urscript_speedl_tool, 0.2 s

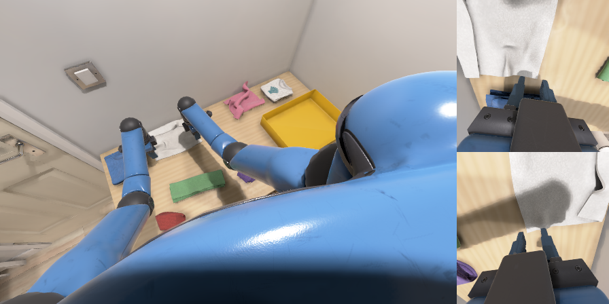R -169 784 494, 0 100 0, -52 0 85, 34. L -373 785 386, 0 100 0, 39 0 -92, 34. Base. Camera 851, 0 90 45, 100 0 0

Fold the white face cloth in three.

speedl(in_tool([0.000, 0.000, 0.000, 0.00, 0.00, 0.00]), a=5) # right
rq_move(164) # right
speedl(in_tool([0.000, 0.000, 0.000, 0.00, 0.00, 0.00]), a=5) # left
rq_move(164) # left
set_base([0.000, 0.000, 0.00])
